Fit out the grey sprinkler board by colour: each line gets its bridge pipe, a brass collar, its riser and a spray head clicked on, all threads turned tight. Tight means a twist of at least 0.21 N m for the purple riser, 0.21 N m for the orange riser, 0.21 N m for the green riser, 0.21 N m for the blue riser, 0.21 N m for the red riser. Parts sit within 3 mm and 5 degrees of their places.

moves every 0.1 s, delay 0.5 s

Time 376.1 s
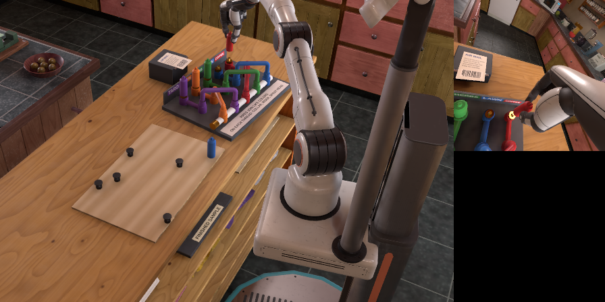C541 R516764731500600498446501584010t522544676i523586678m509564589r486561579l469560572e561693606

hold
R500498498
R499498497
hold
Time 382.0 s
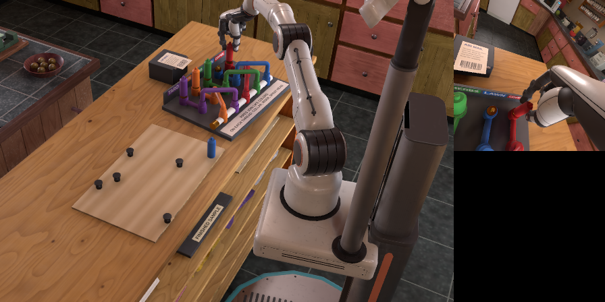C541 R517773731499600500446500584001t506550677i537581679m509563599r486559588l469557579e561694606

Rt511509498i495491498
hold
Rt504499500i498501500
Rt502496499i498504499
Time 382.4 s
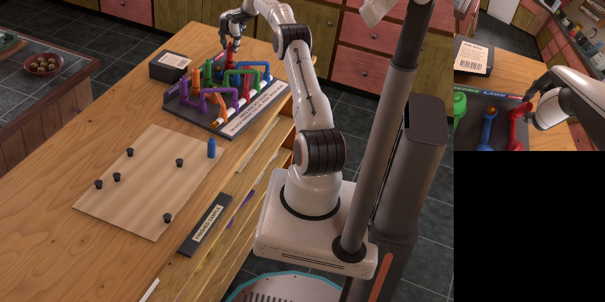C541 R517774731500600500446500584008t513545677i530586679m509563599r486559588l469557579e561694606

Rt500496499i499504499
Rt493498500i506502500
Rt485502500i514498500
Rt481508500i517493500
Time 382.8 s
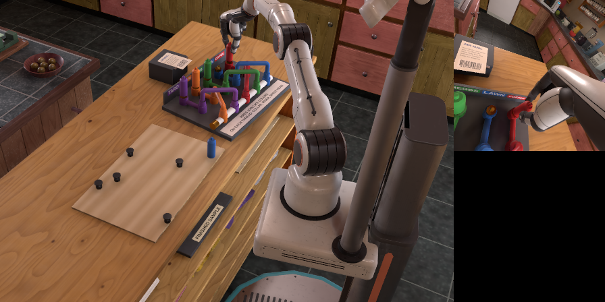C541 R517773731499600500446500584011t523543677i523587679m509563599r486559588l469557579e561694606

Rt487509500i513491500
Rt495509500i504491500
Rt504509499i498491498
Rt507510499i494490498
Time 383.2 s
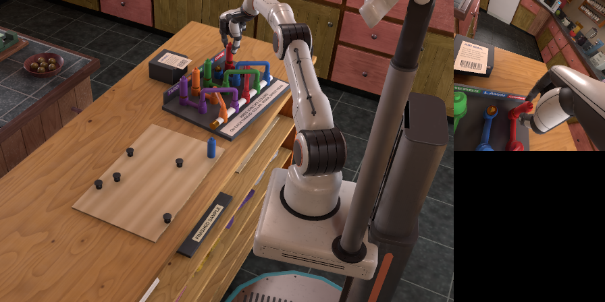C541 R517773731500600500446500584016t516540677i529590678m509563599r486559588l469557579e561694606

Rt508506500i495493498
Rt508504500i495494498
Rt509504499i495495497
Rt510504498i493495497
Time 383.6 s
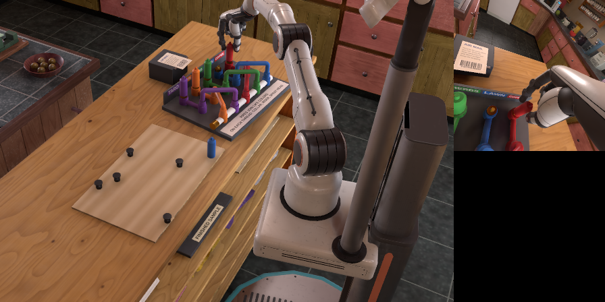C541 R517773731500600500446500584001t504550677i540581679m509563599r486559588l469557579e561694606

Rt511504498i492495497
Rt513505498i492494497
Rt513507498i493493497
Rt512508498i494492498
